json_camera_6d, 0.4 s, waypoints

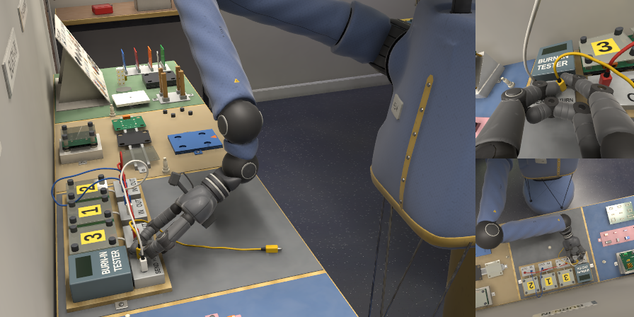R -186 188 1186, -73 66 -19, -29 -5 96, 0, tips 0 -2 167, 15 19 179, -15 -25 119. Base. Camera 720, -4 -90 -42
{"arm": {"position": [-0.186, 0.188, 1.186], "rotation": [-0.623, -0.749, -0.226, -0.289, -0.048, 0.956], "gripper": 0.000, "thumb": [0.000, -0.002, 0.167], "index": [0.015, 0.019, 0.179], "middle": [-0.015, -0.025, 0.119]}, "base": [0.000, 0.000, 0.000]}

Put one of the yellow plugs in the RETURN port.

{"arm": {"position": [-0.186, 0.188, 1.186], "rotation": [-0.624, -0.748, -0.225, -0.288, -0.048, 0.956], "gripper": 0.010, "thumb": [0.000, -0.029, 0.168], "index": [0.015, 0.033, 0.177], "middle": [-0.015, -0.025, 0.119]}, "base": [0.000, 0.000, -0.001]}
